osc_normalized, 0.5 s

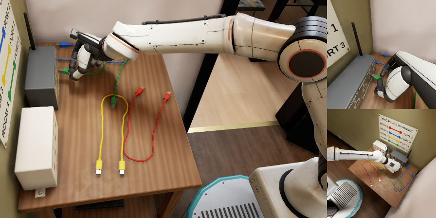R 720 -486 53, 51 4 -86, -1 -100 -5, 2, tips 28 49 155, 26 79 157, 9 64 88, -14 62 79, -31 59 72. Base. Camera 673 212 717, -25 -60 -76, -96 21 16

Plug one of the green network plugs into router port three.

[0.000, 0.000, 0.000, 0.000, 0.000, 0.000, 1.00, 0.000, 0.000, 0.000, 0.000, 0.000, 0.000, 0.000, 0.000, 0.000, 0.000, 0.000, 0.000, 0.000, 0.000, 0.000, 0.000, 0.000, 0.000]
